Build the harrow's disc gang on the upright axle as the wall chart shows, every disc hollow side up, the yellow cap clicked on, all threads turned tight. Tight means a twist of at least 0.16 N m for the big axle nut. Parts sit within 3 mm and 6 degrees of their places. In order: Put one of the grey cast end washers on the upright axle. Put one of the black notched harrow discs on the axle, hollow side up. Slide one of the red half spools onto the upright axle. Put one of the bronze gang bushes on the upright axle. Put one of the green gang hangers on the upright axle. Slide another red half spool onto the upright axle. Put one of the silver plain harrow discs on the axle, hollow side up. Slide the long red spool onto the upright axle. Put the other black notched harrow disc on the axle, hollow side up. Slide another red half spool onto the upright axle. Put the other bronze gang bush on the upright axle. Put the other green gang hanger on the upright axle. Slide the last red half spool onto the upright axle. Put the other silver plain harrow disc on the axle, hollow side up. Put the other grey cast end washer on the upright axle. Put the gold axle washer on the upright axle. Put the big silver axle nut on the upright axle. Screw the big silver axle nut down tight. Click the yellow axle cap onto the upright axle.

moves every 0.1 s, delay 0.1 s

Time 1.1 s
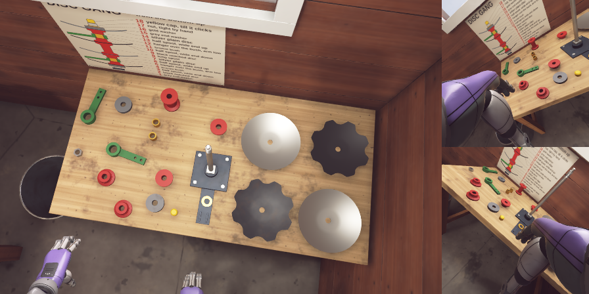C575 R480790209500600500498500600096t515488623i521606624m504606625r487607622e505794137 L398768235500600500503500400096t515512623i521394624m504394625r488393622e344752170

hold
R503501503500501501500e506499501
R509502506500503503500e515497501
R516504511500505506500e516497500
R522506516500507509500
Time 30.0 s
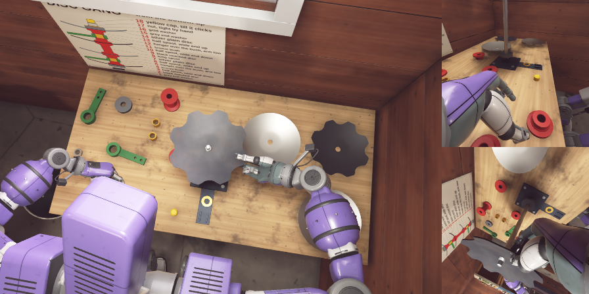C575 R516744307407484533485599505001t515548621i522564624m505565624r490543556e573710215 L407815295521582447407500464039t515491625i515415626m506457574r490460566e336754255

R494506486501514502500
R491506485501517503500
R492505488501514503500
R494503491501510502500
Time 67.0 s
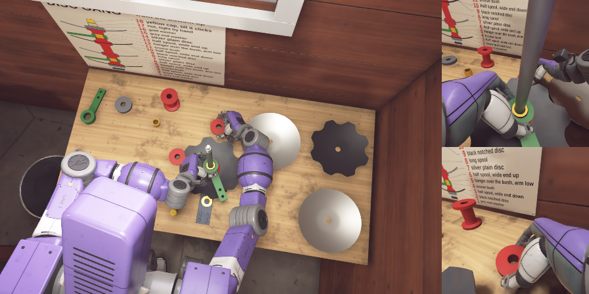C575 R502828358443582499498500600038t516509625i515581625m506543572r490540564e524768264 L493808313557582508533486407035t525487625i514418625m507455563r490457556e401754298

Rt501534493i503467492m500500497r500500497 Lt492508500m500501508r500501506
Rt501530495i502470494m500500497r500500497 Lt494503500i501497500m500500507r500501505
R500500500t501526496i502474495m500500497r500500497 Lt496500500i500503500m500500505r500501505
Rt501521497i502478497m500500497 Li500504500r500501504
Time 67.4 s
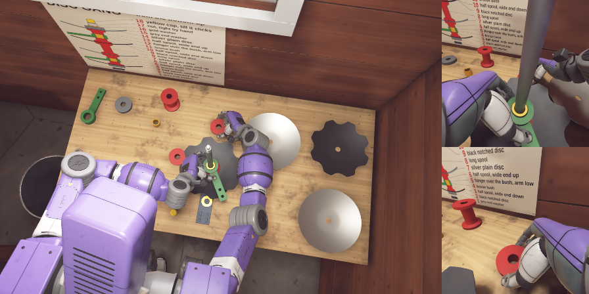C575 R502828358443582499498500600038t515510625i515582625m506543569r490540560e524768264 L493808313557582507533485407048t517496624i515408625m507456572r490459563e401754298

R500499500t501522497m500500497r500501497 L499499500
R501491503t501528495i503473495m500500497 L494494500
R501481506t502529495i503472494 L488489499t500503500i500497500
R500466508i503471494m500501498r500501499 L480483497t500506500i500494500
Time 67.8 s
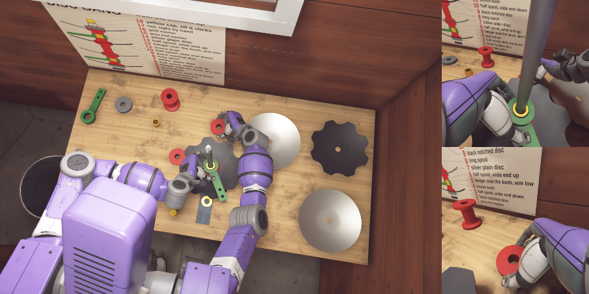C575 R503826358443582499498501600038t514510624i515582625m506543565r490541557e525767264 L491806313557582507533486407046t515495625i515411625m507457574r490459566e398753298

R499457507 L473479497e474487505
R498449505501501501500m500501499r500501499 L465479501501499500500e467485503
R496445502m500501499r499501499 L460483507501497500500e462486500
R495444500500501500500 L464491521501494500500e469490497
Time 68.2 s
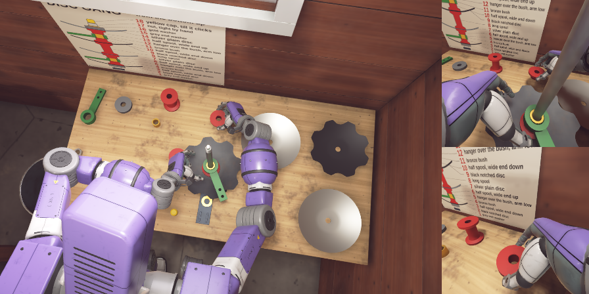C575 R502810361443582500499500600038t514510624i515582625m506544563r490542556e530765263 L480799313557582508534486407055t515501625i515405625m507457574r490459566e388749300

R494444499e516484502 L472499534502490501500e479493498
R495444498e515482503 L476504542503488501500e487495498
R496445496e512483504 L478505543503488501500e491497499
R496445492e511484504 L477504543503488502500e494497500
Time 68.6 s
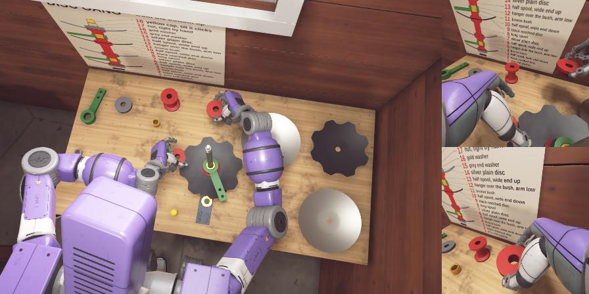C575 R500786361443582500500500600039t514510624i515582625m506545563r489543556e537759263 L467797326555582518546489412055t515501625i515405625m507457574r490459566e378745299

R496446487500498501500e512483502 L478504543503488502500e497498500
R497451479500496501500 L479504542503489502500e500498501
R499453471500495501500 L478505543503488502500e502499501
R501456466500495500500 L478504543503488502500e505499502
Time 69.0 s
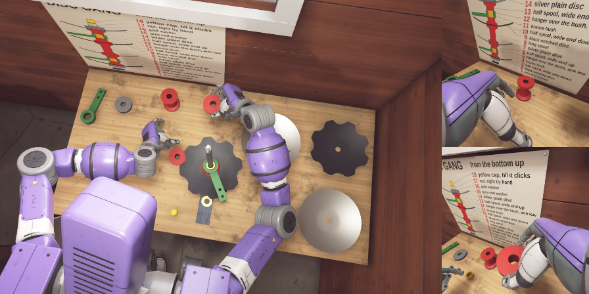C575 R498761353442582499497500600039t514510624i515582625m506545563r489543556e545751262 L455799348547582532562494422055t515501625i515405625m507457574r490459566e377744299

R501457466 L481504540503489502500e508499503
R501455468 L483504535502490502500
R501454471499501501500 L485503529502491502500
R499461468499503501500 L489502522502494501500
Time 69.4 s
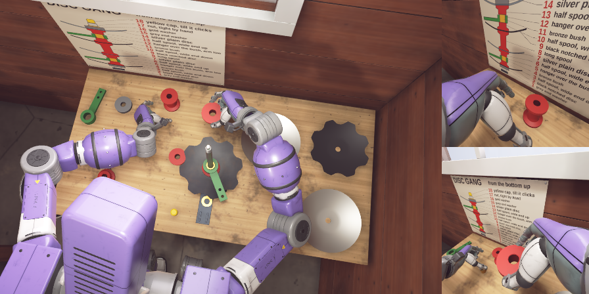C575 R498742339443582498494499600039t514510624i515582625m506545563r489543556e552745258 L447801365539582541574499433055t515501625i515405625m507457574r490459566e380744300

R497474462500503501500 L493501514501496501500
R495489460500502500500 L496500507
R495499463
R496503471
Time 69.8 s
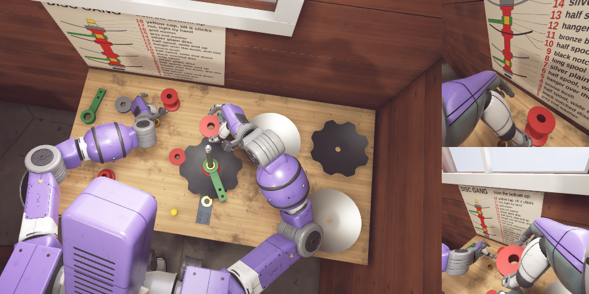C575 R496733322443582500499499600039t514510624i515582625m506545563r489543556e558744250 L444801371536582544577500437055t515501625i515405625m507457574r490459566e382744300

R497503480t504529495
R498502490
hold
hold
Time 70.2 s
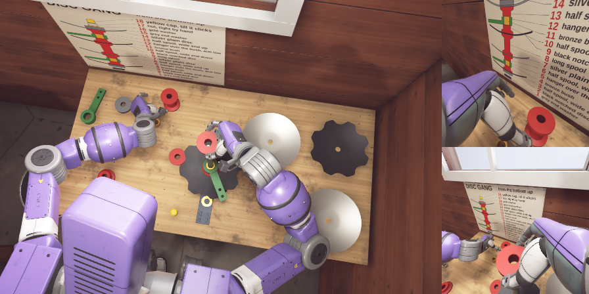C575 R495734315443582500499499600039t515510624i515582625m506545563r489543556e560745246 L444801371536582544577500437055t515501625i515405625m507457574r490459566e382744300

hold
R500505500499500499500
R500512500
R500516500
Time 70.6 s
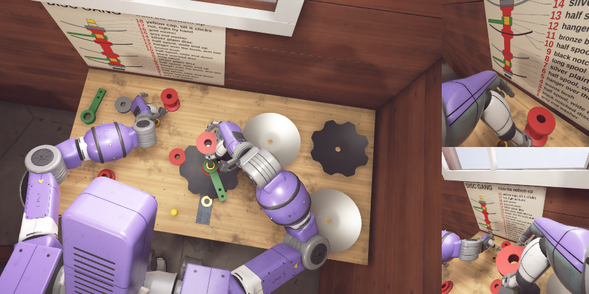C575 R495735315443582499499500600039t515510624i515582625m506545563r489543556e560745246 L444801371536582544577500437055t515501625i515405625m507457574r490459566e382744300

R500517499
R500520499
R500526500
R500535500
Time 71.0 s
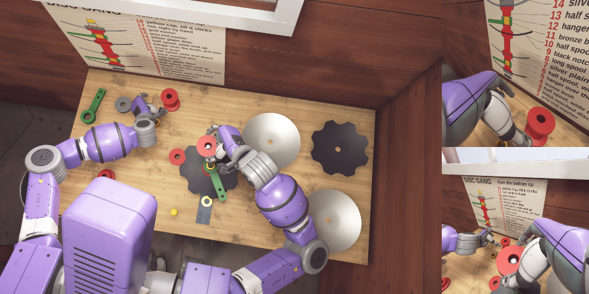C575 R495744315443582499499500600039t515510624i514582625m506545563r489543556e560748242 L444801371536582544577500437055t515501625i515405625m507457574r490459566e382744300

R500544500
R500549500
R500553500
R500554499
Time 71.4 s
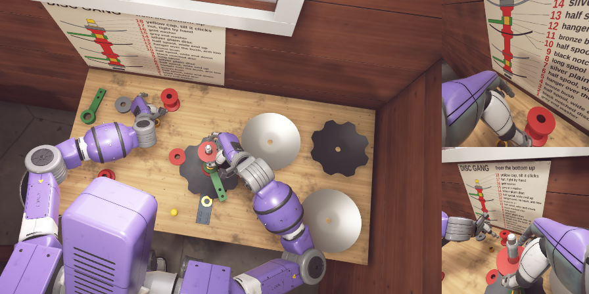C575 R495762315443582499498500600039t515510624i514582625m506545563r489543556e559756234 L444801371536582544577500437055t515501625i515405625m507457574r490459566e382744300

R501552500
R500549500
R500544500
R500534499
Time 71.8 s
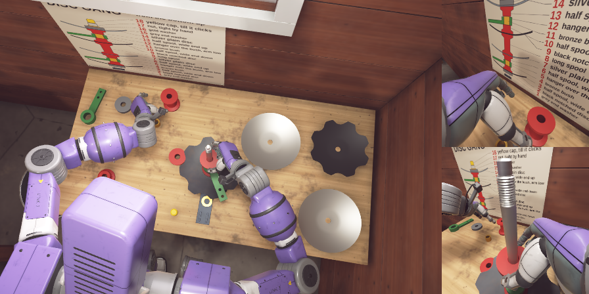C575 R495786315443582499498500600039t515510624i514582625m506545563r489543556e556763226 L444801371536582544577500437055t515501625i515405625m507457574r490459566e382744300

R500526499
R500516500
R500512500t502522497i503478497
R500506500t501507500i501493500
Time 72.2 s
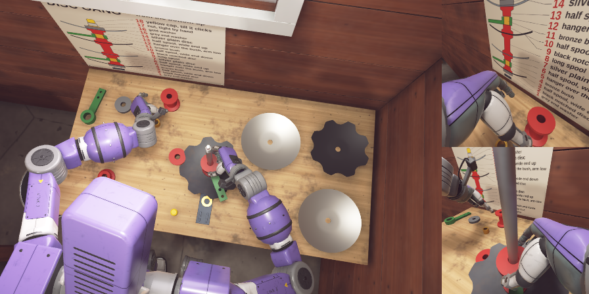C575 R495798315443582499498500600039t515510624i514582625m506545563r489543556e554767223 L444801371536582544577500437055t515501625i515405625m507457574r490459566e382744300

R500503500t500499500i500501500
Rt500499500i499501500
Rt500499500i499502500
Rt500498500i499502500
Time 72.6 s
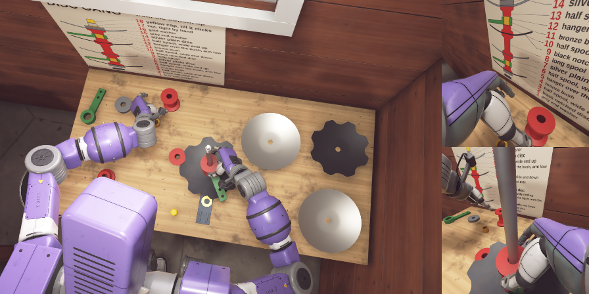C575 R495800315443582499499500600042t515508624i515584625m506545563r489543556e553768223 L444801371536582544577500437055t515501625i515405625m507457574r490459566e382744300

Rt500495500i500505500m500499502r500499502
Rt500490500i501510500m500499506r500499505
Rt500492500i501509500m500498507r501497506
Rt500496500m500499507r501498507
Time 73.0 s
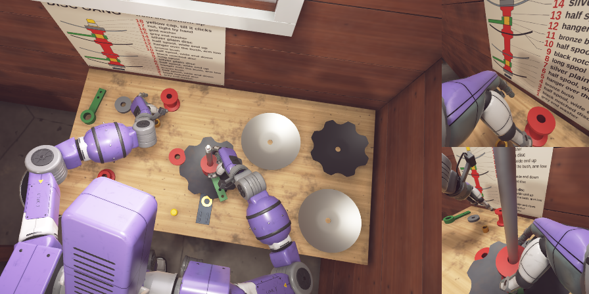C575 R495800315443582499499500600049t515503625i514589626m506544565r489542558e553768223 L444801371536582544577500437055t515501625i515405625m507457574r490459566e382744300

Rm500500505
Rt500499500i501503500m500501508r500500503
Rt500495500i504506500m499506527
Rt500492499i506509499m498529546r500500501
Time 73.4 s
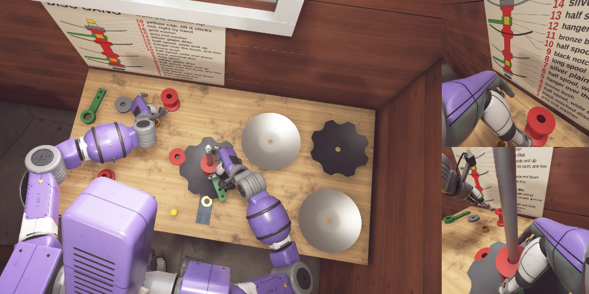C575 R495800315443582499499500600057t515498625i515596626m506543575r490540565e553768223 L444801371536582544577500437055t515501625i515405625m507457574r490459566e382744300

Rt500491498i507508498m496553545r500500501
Ri505505499m497555531r500500501
R500508499m502548515
Rt500499500m502538508
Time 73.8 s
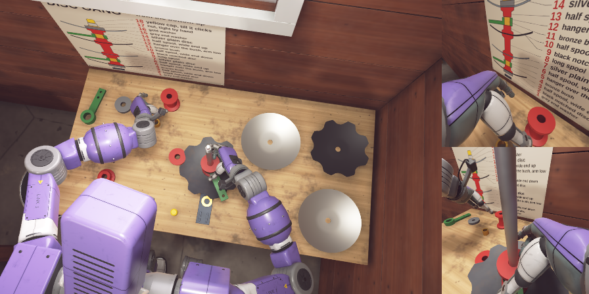C575 R495796315443582501499498600083t515489623i522605624m505569617r490540565e554767223 L444801370536582545577501437055t515501625i515405625m507457574r490459566e382744300

Rm502535500
Rm501510499
R501498499m499500500
R506494500m499494501
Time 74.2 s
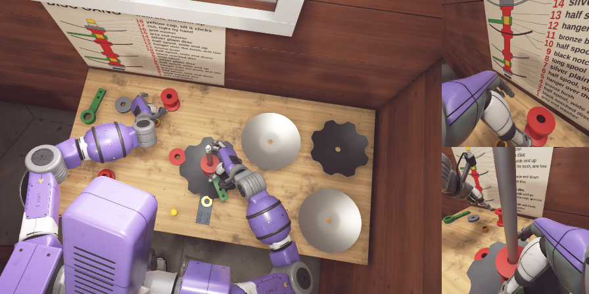C575 R495800315443582499499500600096t515488623i523606624m507613624r490540566e554768223 L444801371536582544577500437055t515501625i515405625m507457574r490459566e382744300

R513488501t500502501i500498501m500493501
R523481500t500507501i500492501m500490500
R531476499t500511501i500489501m500487500e518475495
R538479497498504500500t500512501i500488500m500488500
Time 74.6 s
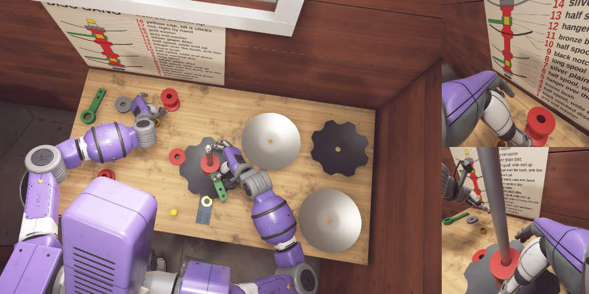C575 R501795315443582499499500600096t515490624i523603625m506604625r490540566e557764222 L444801371536582544577500437055t515501625i515405625m507457574r490459566e382744300

R541484493497509500500t500512500i500489500m500488500
R534492488496513501500t500512500i500489500m500488500
R526496486495517501500t500512500i500488500m500488500
R521500485495518501500t500513500i500489500m500488500
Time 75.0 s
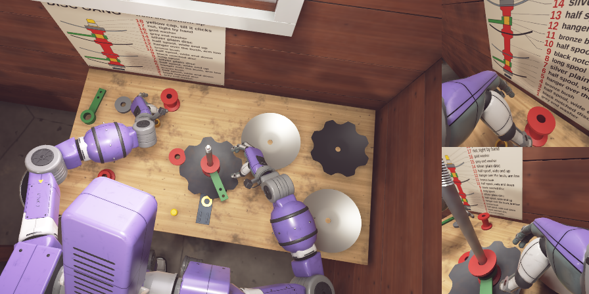C575 R518788311443582504514505599064t515507624i523586626m506586625r490540566e565750212 L444802371536582544577500437055t515501625i515405625m507457574r490459566e382744300

R519501485495518501500t500511500i500488500m500488500
R519501484494518501500t500510500i500488500m500488500
R518501484494517502500t500509500i500488500m500488500
R518502484495518502500t500509500i500489500m500488500
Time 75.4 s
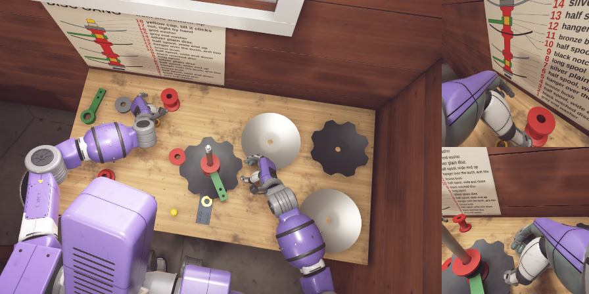C575 R527788305444582513540513591036t515520625i523571626m506571625r490540566e569741204 L444801371536582544577500437055t515501625i515405625m507457574r490459566e382744300

R518502484495518502500t500510500i500494500m500495500e499494482
R518501484495518502500t500504500i500496500m500495500
R519501485495518502500t500504500m500498500
R518501485495518503500t500502499i500497499m500498499 L500500500
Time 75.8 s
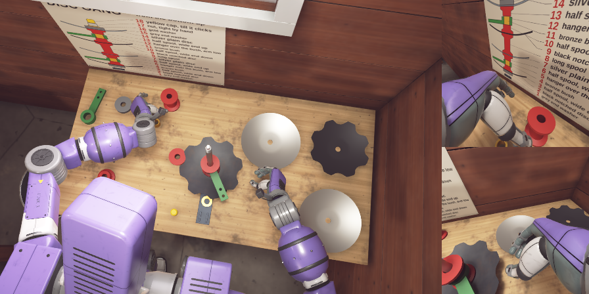C575 R534788299445581521560520577019t515529625i523563626m506563625r490540566e568740197 L444802371536582544577500437055t515501625i515405625m507457574r490459566e382744300

R518502484495518503500t501511497i500494498m500495498r500500498
R518502484495518503500t500501500i500499500m500499500r500500501
R518501484495518503500t500506499i500498500m500497500r500500499
R518501484495518503500t499496501i500503501m500502501r500500501
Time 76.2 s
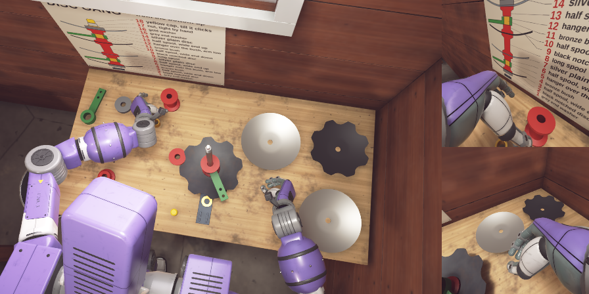C575 R543789292449580531579529554009t516535623i523559625m506559624r490540565e563747188 L444801371536582544577500437055t515501625i515405625m507457574r490459566e382744300

R518502484495518504500
R518502485495518504500t500497501
R518502485495518504500
R518501484496518504500
